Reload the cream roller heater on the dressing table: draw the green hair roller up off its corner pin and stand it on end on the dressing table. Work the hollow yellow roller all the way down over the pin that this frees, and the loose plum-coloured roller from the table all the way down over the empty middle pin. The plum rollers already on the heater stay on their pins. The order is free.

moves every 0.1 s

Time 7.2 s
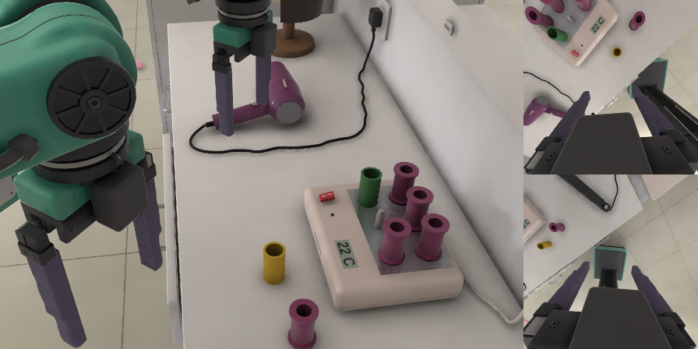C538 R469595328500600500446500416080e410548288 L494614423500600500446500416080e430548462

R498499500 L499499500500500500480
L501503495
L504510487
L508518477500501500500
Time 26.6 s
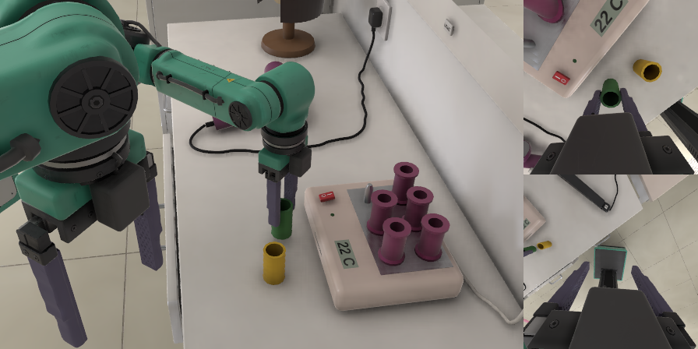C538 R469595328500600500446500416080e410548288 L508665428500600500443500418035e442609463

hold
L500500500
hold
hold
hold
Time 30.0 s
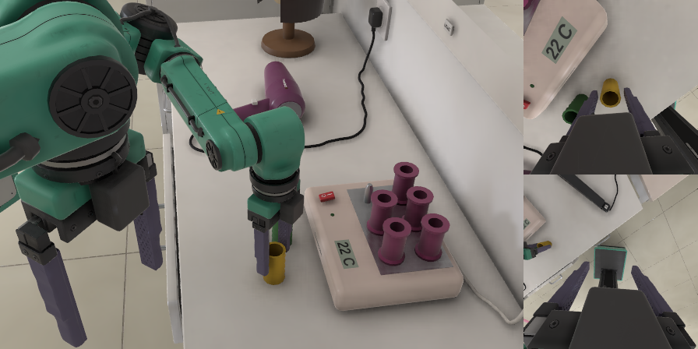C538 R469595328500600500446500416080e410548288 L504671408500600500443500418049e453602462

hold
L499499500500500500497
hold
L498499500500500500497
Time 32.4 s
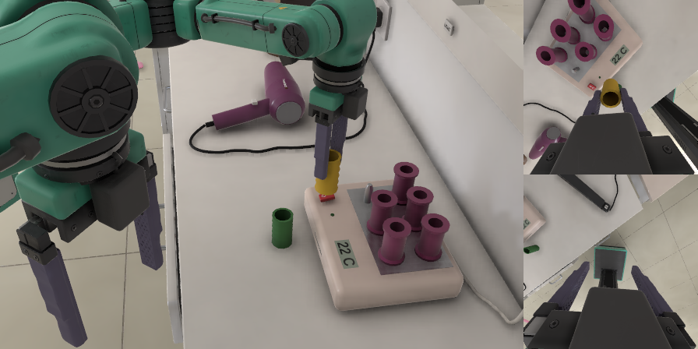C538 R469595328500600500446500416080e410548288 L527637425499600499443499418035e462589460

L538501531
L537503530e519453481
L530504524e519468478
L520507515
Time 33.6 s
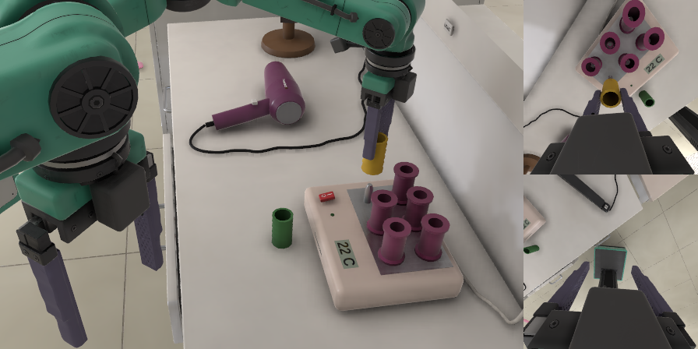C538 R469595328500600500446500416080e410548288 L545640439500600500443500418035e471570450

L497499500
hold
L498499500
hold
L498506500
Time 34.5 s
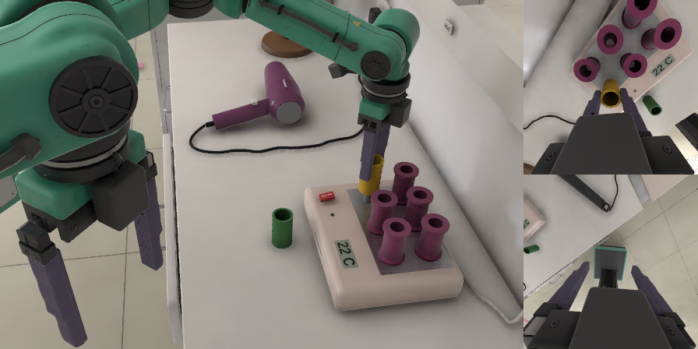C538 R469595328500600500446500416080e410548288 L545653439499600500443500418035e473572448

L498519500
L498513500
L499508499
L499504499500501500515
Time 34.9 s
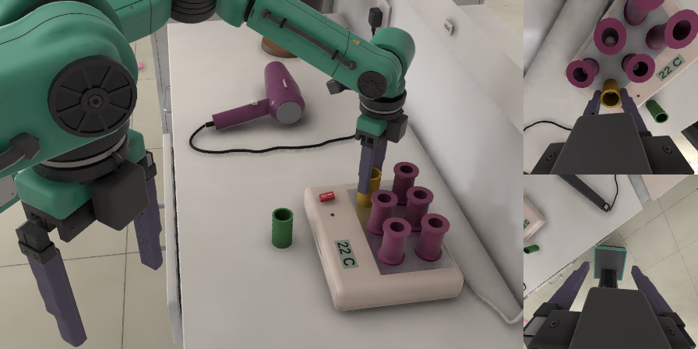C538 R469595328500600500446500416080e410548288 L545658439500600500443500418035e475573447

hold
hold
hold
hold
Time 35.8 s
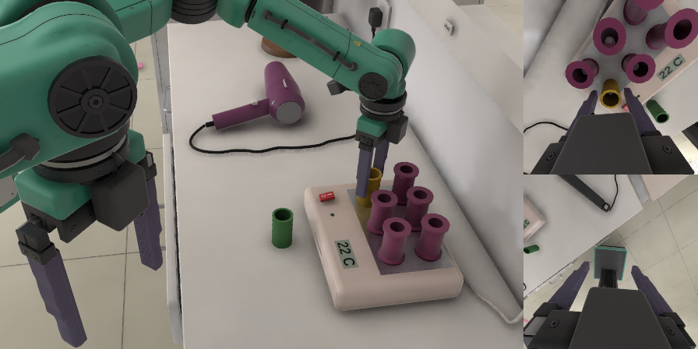C538 R469595328500600500446500416080e410548288 L545659439500600500443500418050e475573447

hold
hold
hold
L498490500
L498480500500499499530
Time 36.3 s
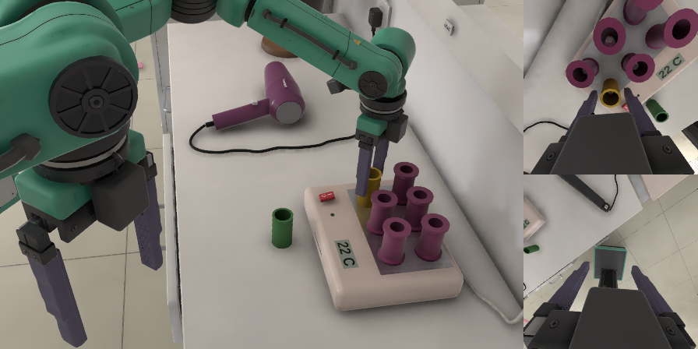C538 R469595328500600500446500416080e410548288 L545657439500600500443500418050e474573447

L498468499
L495459499500500500500
L488457499
L481462498
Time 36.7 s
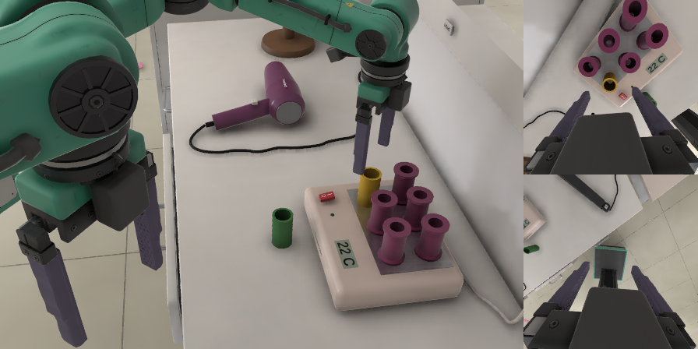C538 R469595328500600500446500416080e410548288 L543642439501600500443500418080e470572453

L478474497
L479486498
L486494499
L494498499
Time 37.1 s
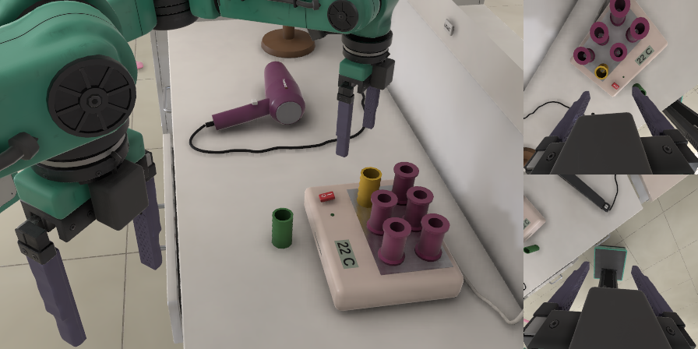C538 R469595328500600500446500416080e410548288 L537634438501600500443500418080e464582458

hold
hold
hold
hold
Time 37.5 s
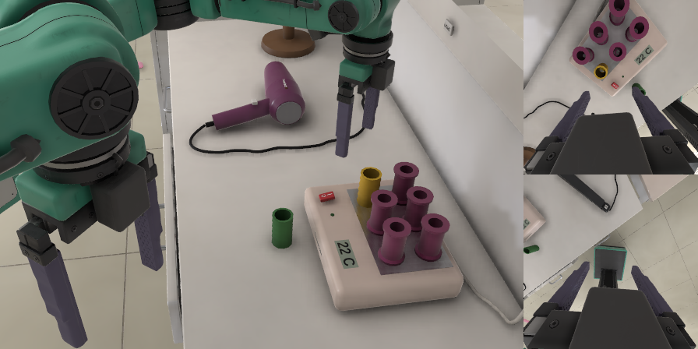C538 R469595328500600500446500416080e410548288 L536634438500600500443500418080e464582458

hold
hold
hold
hold
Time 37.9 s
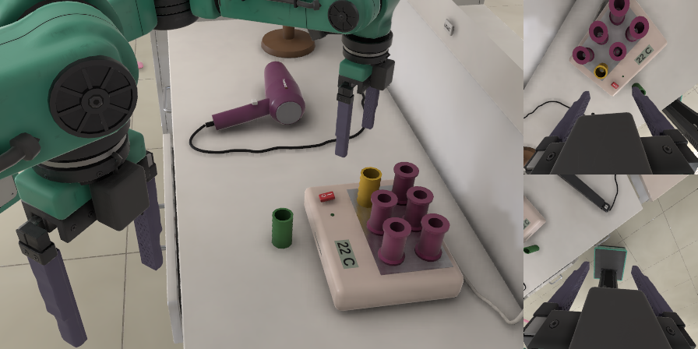C538 R469595328500600500446500416080e410548288 L536634438500600500443500418080e464582458

hold
hold
hold
hold
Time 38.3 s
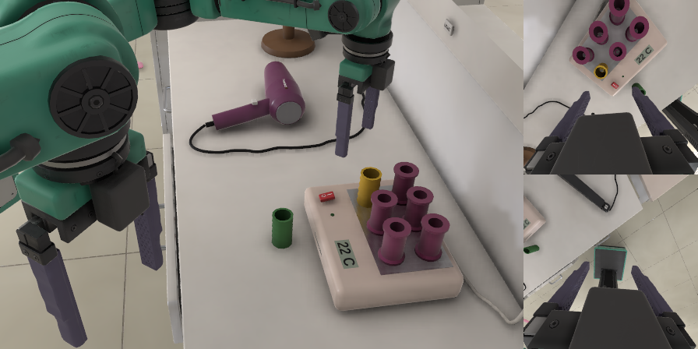C538 R469595328500600500446500416080e410548288 L536634438500600500443500418080e464582458

done
